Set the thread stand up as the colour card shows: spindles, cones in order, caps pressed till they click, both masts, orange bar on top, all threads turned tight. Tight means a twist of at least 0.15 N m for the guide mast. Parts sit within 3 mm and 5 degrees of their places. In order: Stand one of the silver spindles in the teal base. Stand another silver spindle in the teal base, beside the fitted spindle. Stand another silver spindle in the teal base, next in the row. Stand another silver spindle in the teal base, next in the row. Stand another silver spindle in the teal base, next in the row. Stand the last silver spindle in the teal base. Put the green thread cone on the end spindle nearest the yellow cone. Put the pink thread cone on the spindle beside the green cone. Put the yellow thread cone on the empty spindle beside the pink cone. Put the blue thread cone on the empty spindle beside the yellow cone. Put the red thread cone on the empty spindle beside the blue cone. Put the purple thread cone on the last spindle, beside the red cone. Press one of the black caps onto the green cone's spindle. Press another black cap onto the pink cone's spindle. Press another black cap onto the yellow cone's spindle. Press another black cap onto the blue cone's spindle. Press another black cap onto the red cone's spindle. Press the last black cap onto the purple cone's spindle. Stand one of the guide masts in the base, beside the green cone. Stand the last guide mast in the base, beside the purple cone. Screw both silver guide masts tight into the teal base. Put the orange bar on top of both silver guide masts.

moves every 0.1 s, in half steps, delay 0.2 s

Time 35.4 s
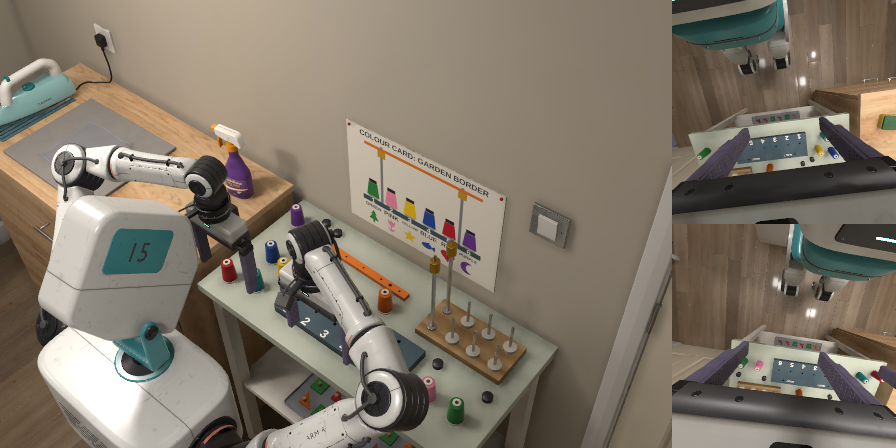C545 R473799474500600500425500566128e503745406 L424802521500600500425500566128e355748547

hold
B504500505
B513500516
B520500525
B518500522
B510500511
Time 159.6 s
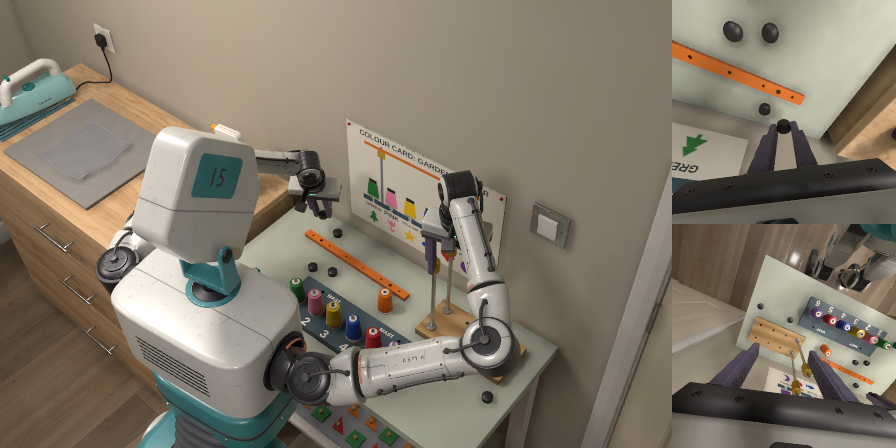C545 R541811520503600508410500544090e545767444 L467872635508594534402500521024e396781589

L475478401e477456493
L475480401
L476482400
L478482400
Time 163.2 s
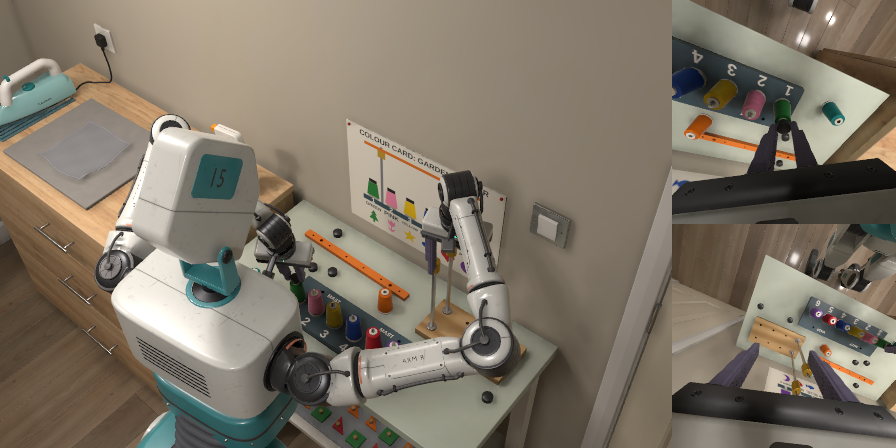C545 R541811520503600508410500544090e545767444 L451863572507594533402500520024e393759583

L500524500
hold
L497522501
L497522501
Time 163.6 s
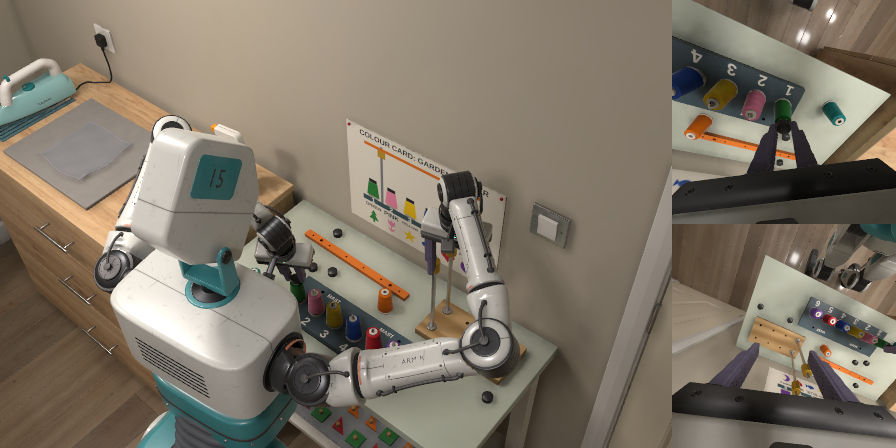C545 R541810520504600508410500544090e545767444 L452864572507593535402500520025e394760583

hold
hold
L501502503500500500500
hold
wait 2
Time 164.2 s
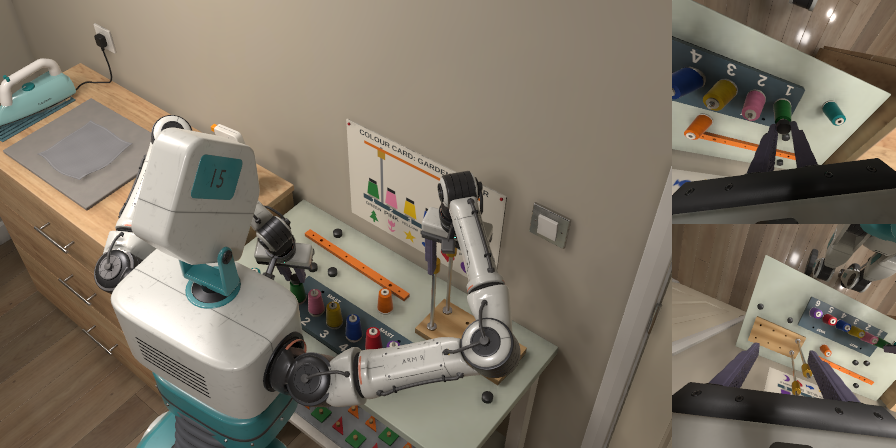C545 R541811520503600508410500544090e545767444 L452864572508593535402500521024e394760583

L500500500
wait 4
L500500500500500500511
hold
hold
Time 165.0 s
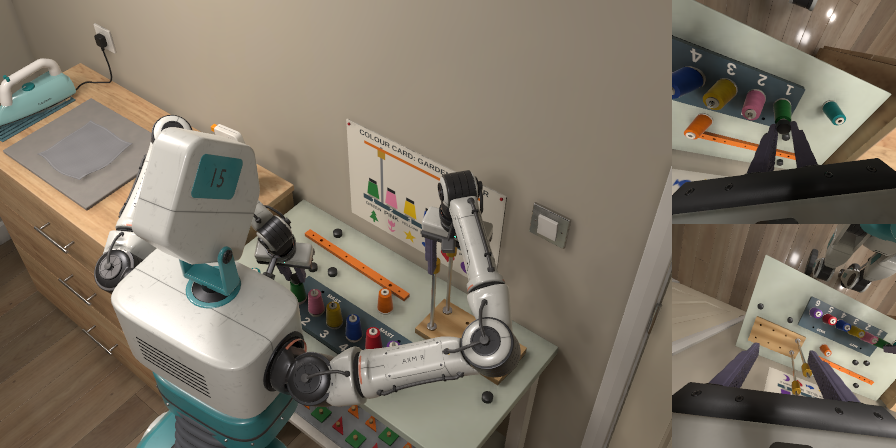C545 R541810520503600508410500544090e545767444 L452864572508593535402500521024e394760583

hold
L500496500497500501500
L498490499
L499476502
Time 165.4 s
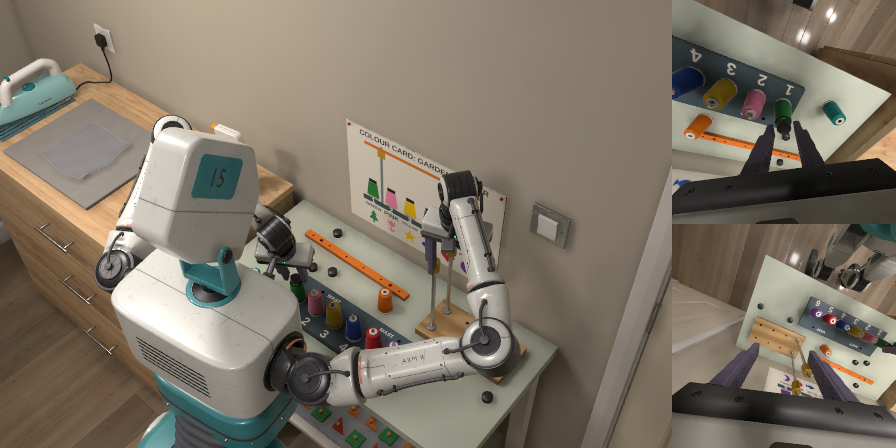C545 R541810520503600508410500544090e545767444 L452864572508593535402500521035e394760583

L501460507500502500500
L512464529497504501509
L524482557497508501500
L531500577497512501500
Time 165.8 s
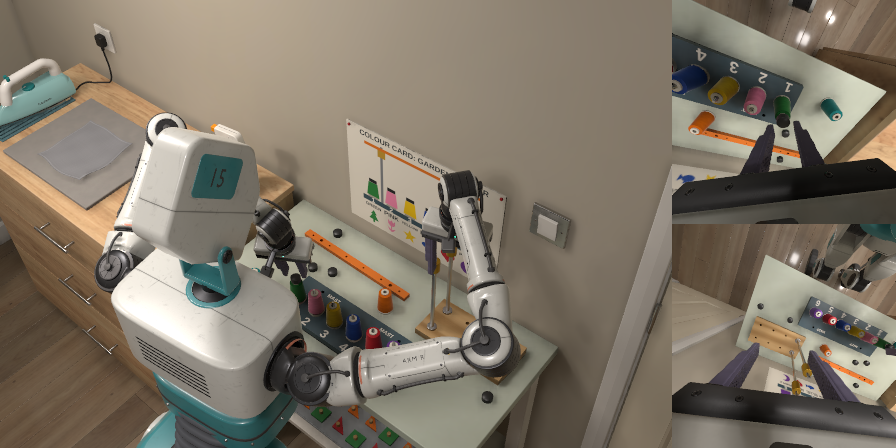C545 R541811520503600508410500544090e545767444 L452858572507594534402500521035e391758583

L535512588497514501500e490524513
L537518590497514501500e499528513
L537518589497516501500e504532512
L537518589498516499500e510538513
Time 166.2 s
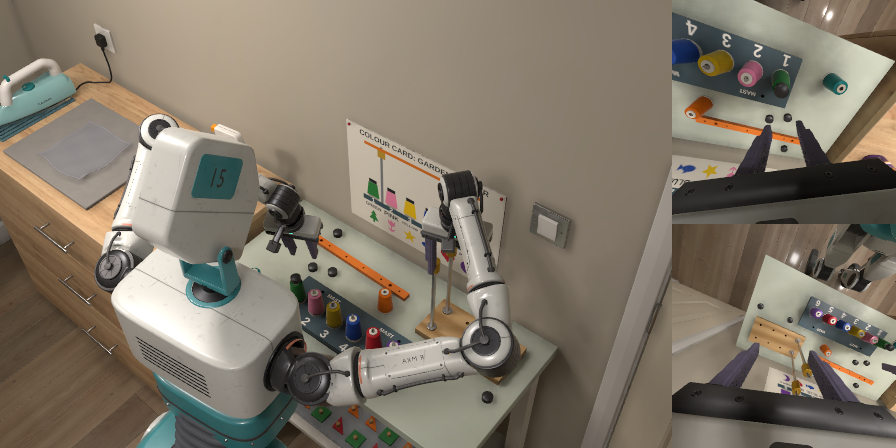C545 R541811520504600508410500544090e545767444 L458857588509595530404500529044e387761586

L537518590498514499500e515538511
L538518591497516501500e523540507
L539520589499516502500e531544504
L536520586500514500500e538548502
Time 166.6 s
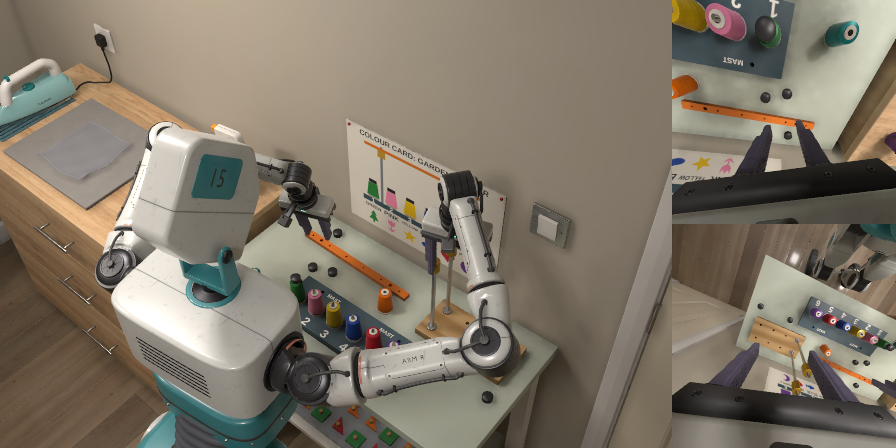C545 R541810520504600508410500544090e545767444 L467861608511596526408500540044e389769588

L534522581498514499500e544550498
L527526565500512500500
L519528542500508500500
L511520520
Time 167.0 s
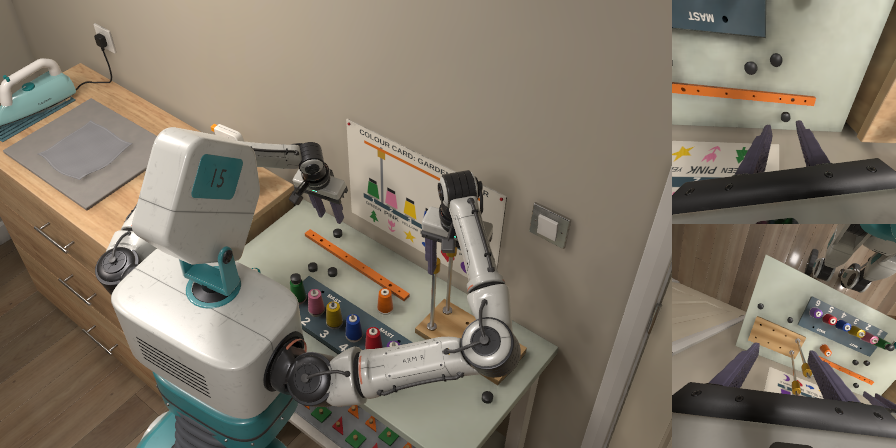C545 R541810520504600508410500544090e545767444 L475866627513597522413500550044e397780589

L504508506
hold
hold
hold
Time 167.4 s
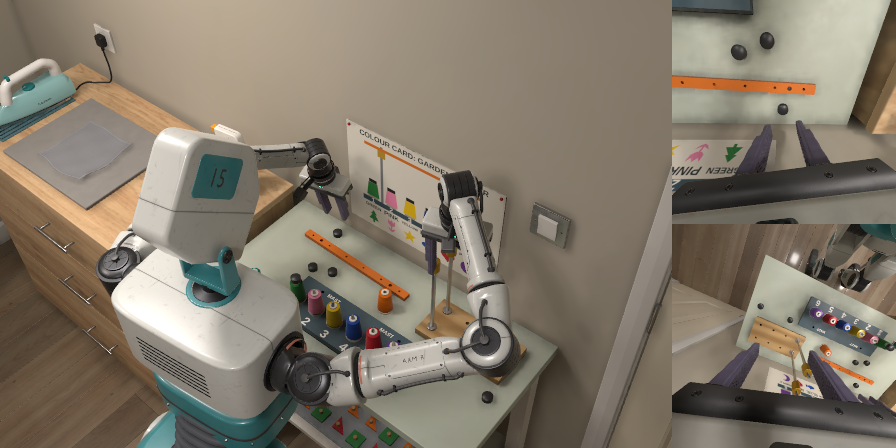C545 R541811520504600508410500544090e545767444 L477870633514597521415500553044e402786588

hold
L500520500
L500542500
L501564498
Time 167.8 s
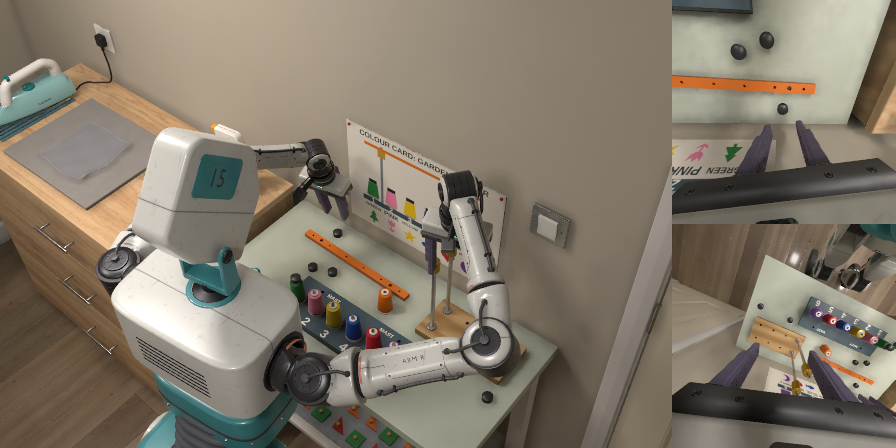C545 R541811520503600508410500544090e545767444 L477870633514597522415500553044e402786588

L501572498
L501562498
L499540502502500501500
L499518502
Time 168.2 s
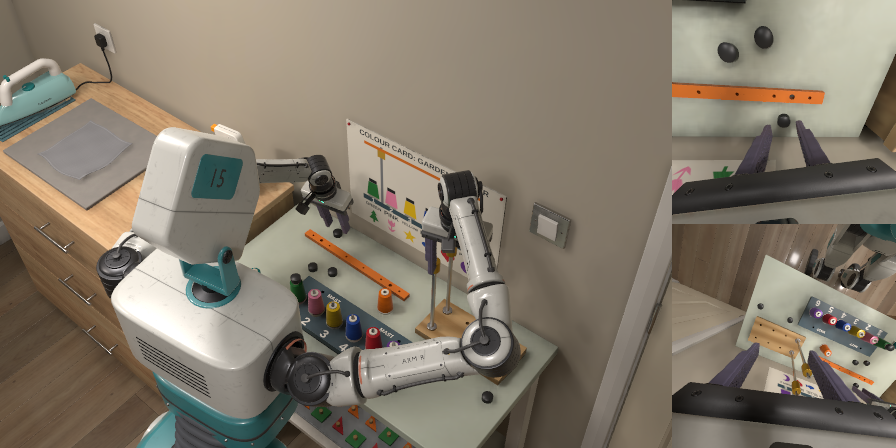C545 R541811520503600508410500544090e545767444 L477884633514597522415500553044e404793587

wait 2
L501500498500500500460
L500500500500500500460
L500500500500500500460
hold
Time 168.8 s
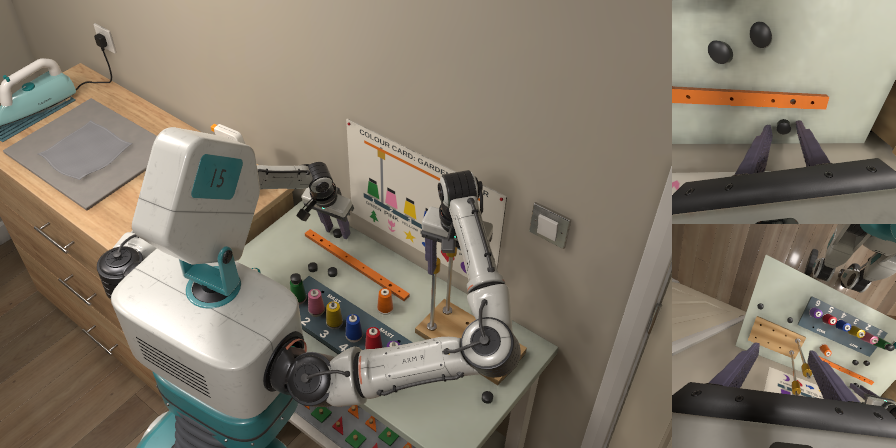C545 R541811520503600508410500544090e545767444 L477888633513596523415500553044e405797587

L500500500500500500460
L500500500500500500475
L500498500
L499482497e501480503
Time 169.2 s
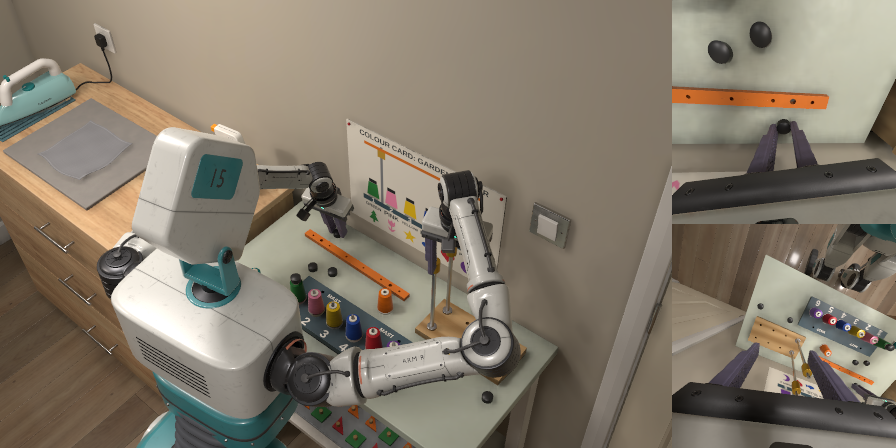C545 R541811520503600508410500544090e545767444 L477888633514596523415500553024e405797587

L500462496
L497438481
L492426460
L488430439
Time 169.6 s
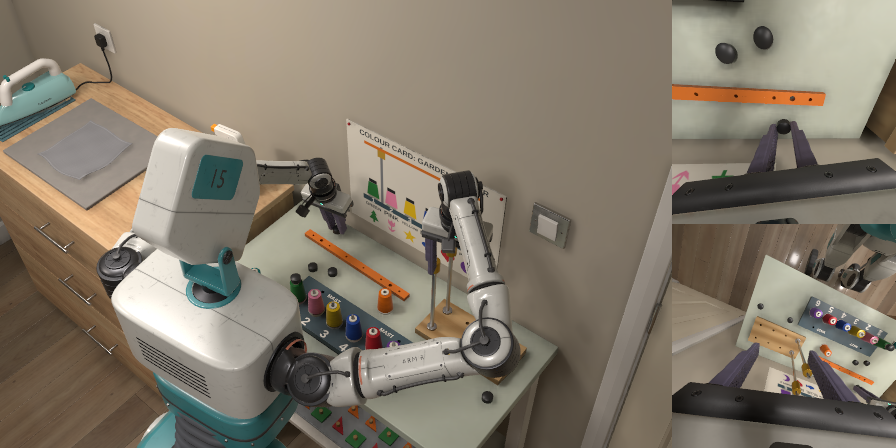C545 R541811520503600508410500544090e545768444 L477882632514596523415500553024e404793587

L484444422e466438503
L484458412e472444499
L483470404497500501500e478452495
L482478402
